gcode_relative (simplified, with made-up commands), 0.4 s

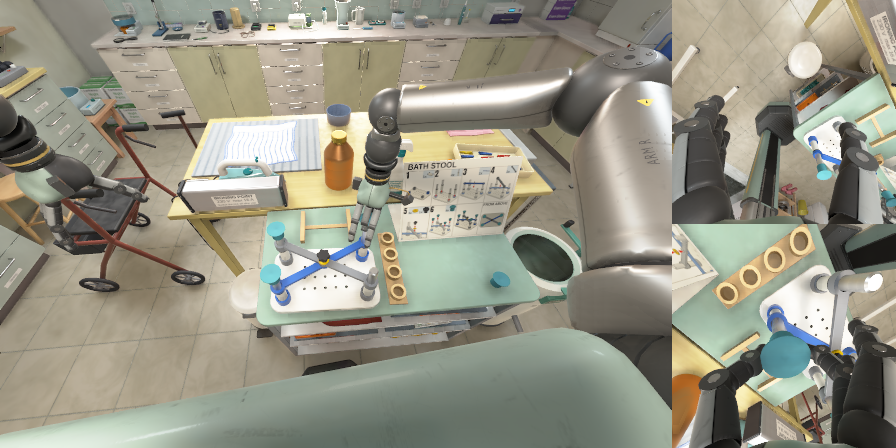R 510 -169 230, -12 5 -99, -83 55 12, 28, tips 0 -24 143, 23 78 145, 0 22 145, -23 77 145. L 517 429 365, -1 0 -100, 65 -76 -1, 126, tips 0 76 145, 23 -74 147, 0 -74 147, -23 -74 147. Base. Camera 128 -11 761, 59 -10 -80, -16 -99 0

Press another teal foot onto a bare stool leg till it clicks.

T1 G91 G1 X-0.1 Y0.0 Z-16.2 A0.1 B-0.2 C0.0 S13.3
